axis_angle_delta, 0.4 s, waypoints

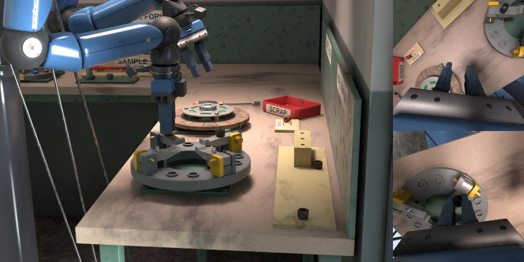R 295 -114 107, 0 0 -100, 31 95 0, 18. L 399 67 208, 38 -19 -91, -85 -45 -27, 30. Base. Camera 227 -1557 511, 9 96 -28, 99 -10 -2

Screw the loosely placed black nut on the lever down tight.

right position: 0.1 0.0 0.0; rotation: 0.00 0.00 -1.00 53.4; gripper: 0.0
left position: 0.1 0.0 0.0
base: 0.0 0.0 0.0
